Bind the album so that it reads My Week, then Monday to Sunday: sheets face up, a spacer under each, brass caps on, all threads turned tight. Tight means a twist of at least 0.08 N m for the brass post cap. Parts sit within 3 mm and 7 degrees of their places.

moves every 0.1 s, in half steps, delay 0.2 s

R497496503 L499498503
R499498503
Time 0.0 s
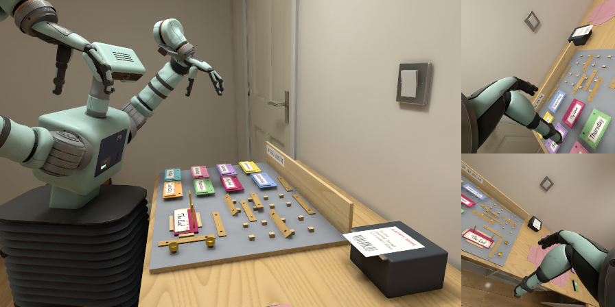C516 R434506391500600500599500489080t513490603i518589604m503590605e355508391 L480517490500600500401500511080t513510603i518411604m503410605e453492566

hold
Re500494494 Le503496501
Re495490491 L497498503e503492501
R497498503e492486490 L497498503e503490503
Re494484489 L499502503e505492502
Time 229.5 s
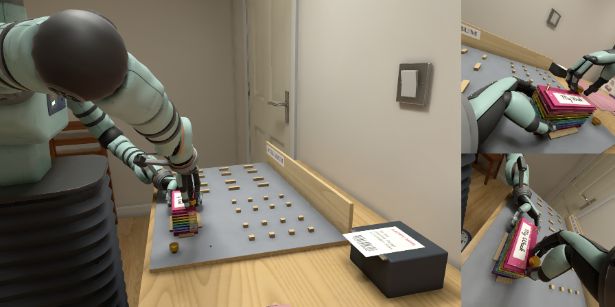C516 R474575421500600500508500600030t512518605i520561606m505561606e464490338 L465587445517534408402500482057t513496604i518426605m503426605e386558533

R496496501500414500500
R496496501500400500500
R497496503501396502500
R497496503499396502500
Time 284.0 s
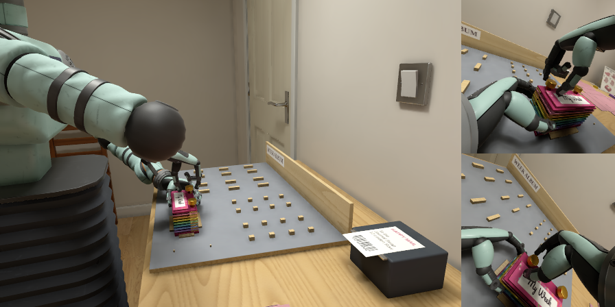C516 R470575443500600500596500526018t513517605i513559605m505536562e471522366 L465587445517534408402500482051t513494605i518430605m503430605e386558533

Rt499503501m500500501
Rt499501501i499503501
Rt500504500
Rt500505500
Rt500505500
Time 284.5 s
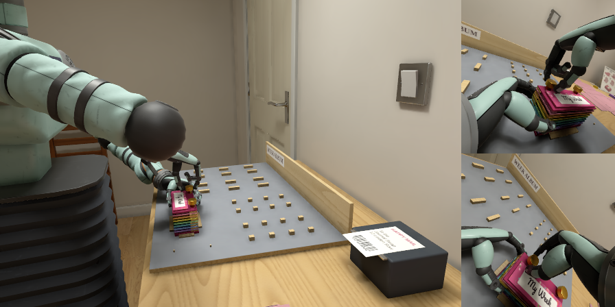C516 R470575443500600500596500526011t512523605i513557606m505536562e471522366 L465587445517534408402500482051t512494605i518430605m503430605e386558533

Rt500502500
Rt501504499i501493499
Rt501509497i502488497m500500498
Rt501515495i502483495m500500497
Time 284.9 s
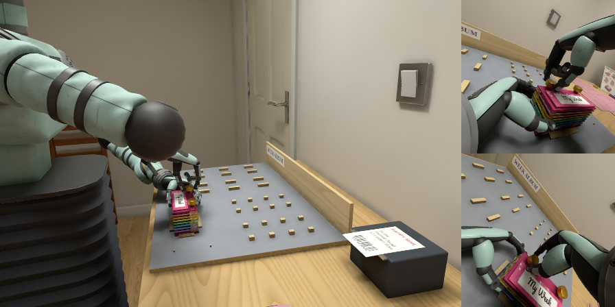C516 R470575443500600500596500527008t513526605i513557606m505536562e471522366 L465587445517534408402500482051t512494605i518430605m503430606e386558533

Rt501515495
Rt501516494i502484495m500500497
hold
Rm500500497
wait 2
Rt502516495m500500497
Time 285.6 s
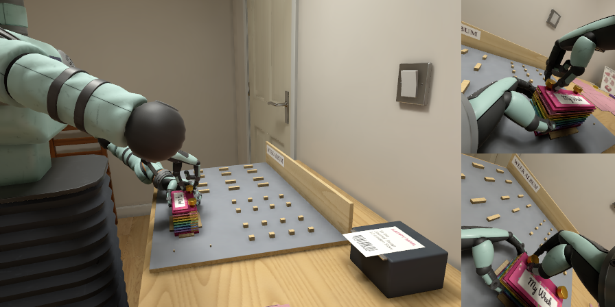C516 R470575443500600500596500526006t513527604i513554605m505536556e471522366 L465587445517534408402500482051t512494605i518430605m503430606e386558533

hold
hold
hold
Rm500501499
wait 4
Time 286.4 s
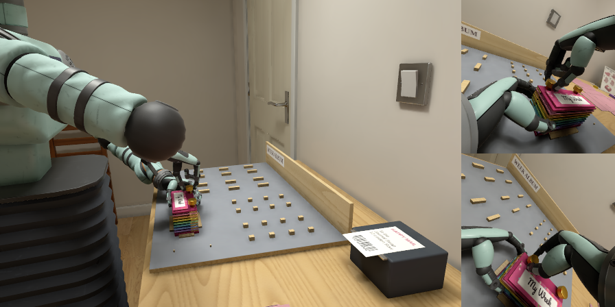C516 R470575443500600500596500527007t513526604i513554605m505537553e471522366 L465587445517534408402500482051t512494605i518430605m503430606e386558533

hold
Rt501509497i501491497m500500501
Rt500496500i500504500m500500502
Rt499495500i502505500
Rt494497500i505503500m500500502
Rt490501500i510499500m500500502
Rt488505500i511495500m500500502
Rt492507500i508494500
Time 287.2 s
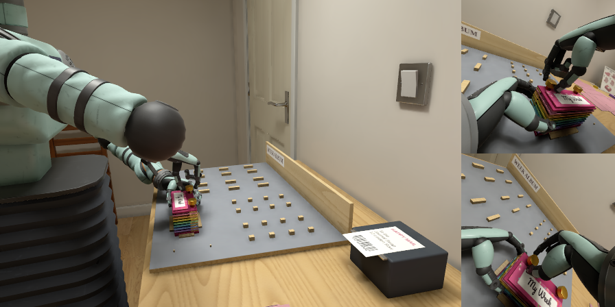C516 R470575443500600500596500527011t505523604i520557605m505537556e471522366 L465587445517534408402500482051t512494605i518430605m503430606e386558533

Rt500510500i501491499m500500501
Rt509514498i495486496m500500501
Rt513516496i493483494
Rt514510498i494488496m500500501
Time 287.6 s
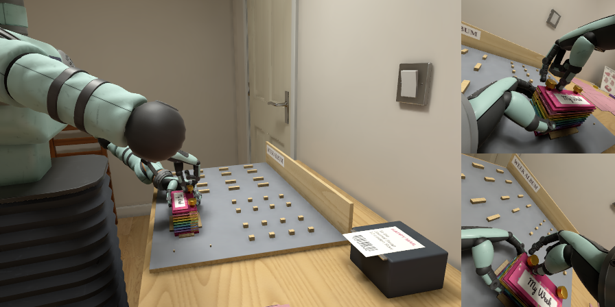C516 R470575443500600500596500526000t502532604i524549605m505537557e471522366 L465587445517534408402500482051t512494605i518430605m503430606e386558533

hold
Rt514511497i493488495
Rt514512496
Rt514514495i494486494
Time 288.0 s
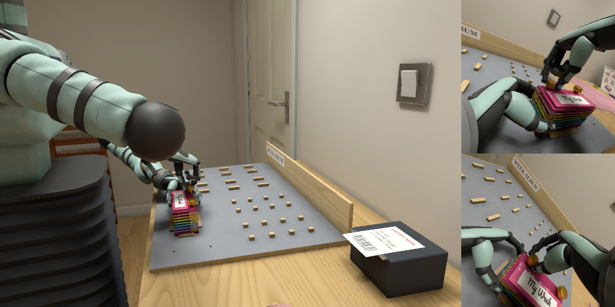C516 R470575443500600500596500527001t503531605i523550606m505537558e471522366 L465587445517534408402500482051t512494605i518430605m503430606e386558533

Rt514515494
Ri495485493m500500501
R499498498498502499500t514517493
hold
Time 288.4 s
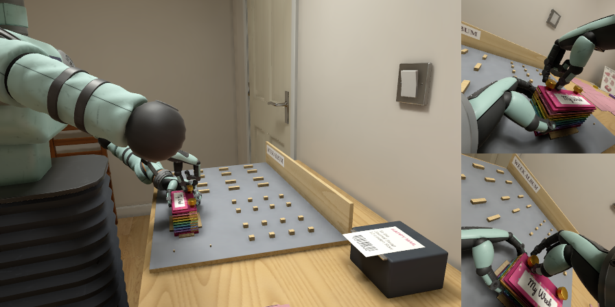C516 R470575443500600500596500527003t505529604i515553606m505537558e471522366 L465587445517534408402500482051t512494605i518430605m503430606e386558533

Rt508513495i501486495
Rt506503499i501496499
Rt506494500i499505500
Rt506493501i499506500
hold
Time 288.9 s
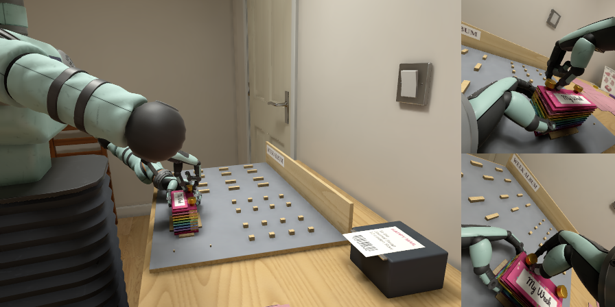C516 R470575443500600500597500526006t508527604i513554605m505537559e471522366 L465587445517534408402500482051t512494605i518430605m503430606e386558534

Ri500503500
Rt500499500
Ri501500500
Ri500499500m500500501
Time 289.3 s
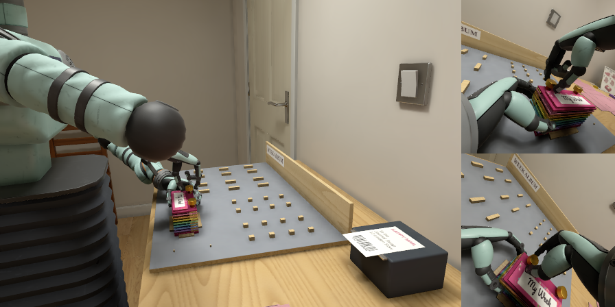C516 R470575443500600500597500526013t513522604i513559605m505537559e471522367 L465587445517534408402500482051t512494605i518430605m503430606e386558533

Rt499499500i500499500m500499503
Rm500499503
R498496501500496500500t499498500i500501500
R498496501502482501500
R498496499502470501500e503478476
R498498499500464500500
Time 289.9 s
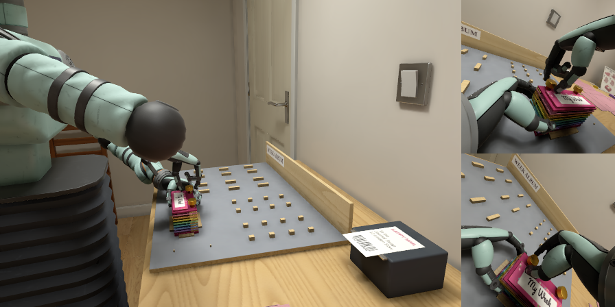C516 R470575443500600500596500529014t513521604i513559605m505536562e471521365 L465587445517534408402500482051t512494605i518430605m503430606e386558533

R500498500500466500500
R500496500500480500500
hold
hold
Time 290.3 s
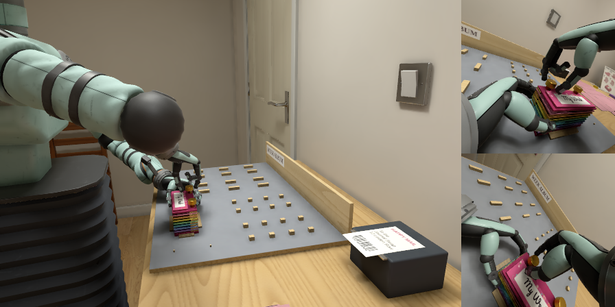C516 R470575443500600500585500552015t512520604i513559605m505536562e471517361 L465587445517534408402500482051t512494605i518430605m503430606e386558534

Rt500503500i500497500
Rt500505500i500495500
hold
Rt500504500i500495500
Rt500501500i500495500
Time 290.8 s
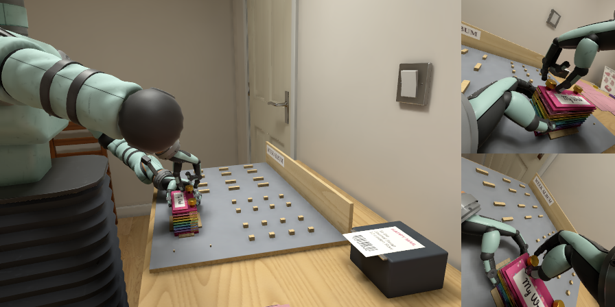C516 R470575443500600500585500552011t513523604i513556605m505536562e471517360 L465587445517534408402500482051t512494605i518430605m503430606e386558534

Ri500498500
Rt501507498i501493498m500500499
Rt501513496i502487495m500500497 Lt502484499i498512499m501507498
Rt502516495i503485494
Rm500500497
Rt501516495i502485495m500500497
Ri502485495
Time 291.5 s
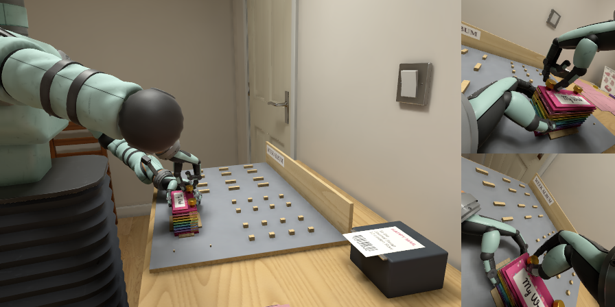C516 R470575443500600500585500552007t513525604i514553605m505536559e471517360 L465587445517534408402500482051t513494605i518430605m504431605e386558534

Rm500500497
hold
hold
Rm500500498
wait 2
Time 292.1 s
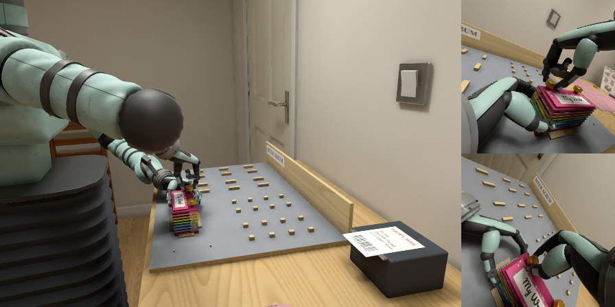C516 R470575443500600500585500552006t513526604i513553605m506537554e471517360 L465587445517534408402500482051t513494605i518430605m504430605e386558534

Rm500501499
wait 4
Rt502514496i502486496m500500501
Rt500500499i500500499
Rt499495500i500505500m500500502
Rt496496500i504504500m500500502
Rt491499500i508501500m500500502
Rt488504500i511496500m500500502
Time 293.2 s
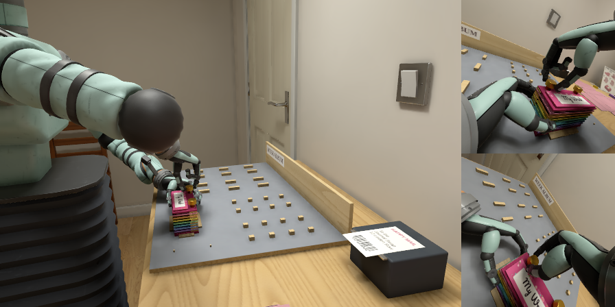C516 R470575443500600500585500552012t512522604i514557605m506537555e471517360 L465587445517534408402500482051t513494605i518430605m504430605e386558534

Rt489506500i510494500m500500502
Rt497509500i504492499
Rt506512499i496488497m500500501
Rt513516497i492484495m500500501 Lt500484499i499512499
